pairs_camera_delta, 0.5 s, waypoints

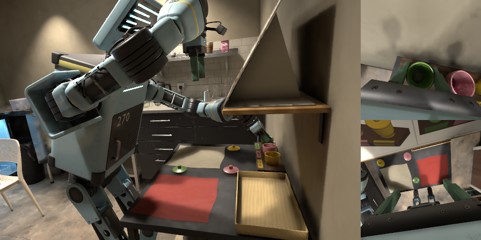R 63 -148 728, 9 97 25, -26 26 -93, 110. L 431 103 1039, 68 73 0, -27 25 -93, 56. Base. Camera 438, -9 -97 -24

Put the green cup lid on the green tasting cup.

R: position x=+0 y=+0 z=+0 | L: position x=-5 y=-4 z=+0 rotation rx=+0.1 ry=-0.1 rz=+0.5 grip=+19 | base forward=+0 left=+0 turn_left=+0.0
